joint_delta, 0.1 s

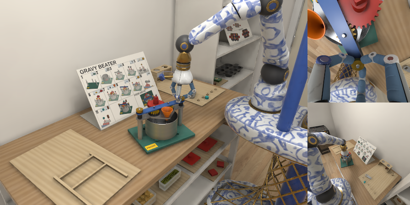R joints -82 23 -41 110 19 54 102, 340 314 1032, 1 1 -100, 34 -94 -1, 21, tips 0 -20 132, 16 4 131, -10 17 131. Torso joints 585. Base. Camera -198 1098 1526, 59 -66 -47, -75 -67 0

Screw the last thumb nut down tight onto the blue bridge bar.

R434519420503538512760484t500510494i485501492m505480491 T499 B500500500
